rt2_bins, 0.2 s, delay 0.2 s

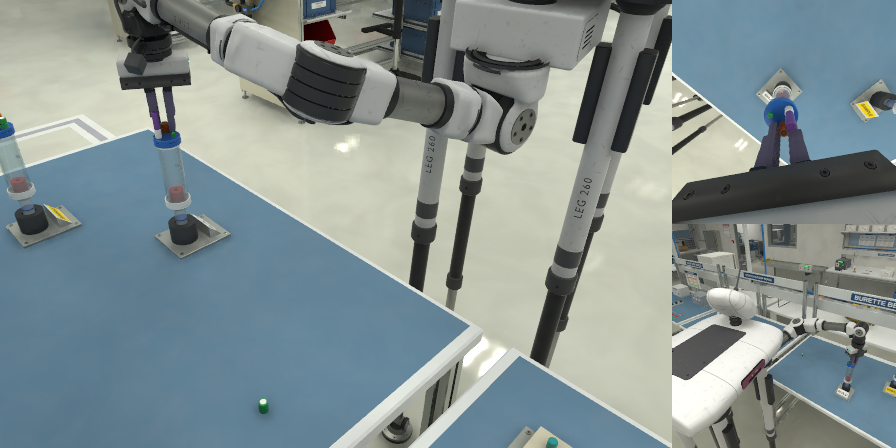R 535 -491 243, 0 1 -100, 73 -68 0, 12. Base. Camera 1116 260 642, -69 -46 -56, -56 83 1

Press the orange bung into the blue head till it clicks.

0 128 128 128 128 128 128 194 128 128 128
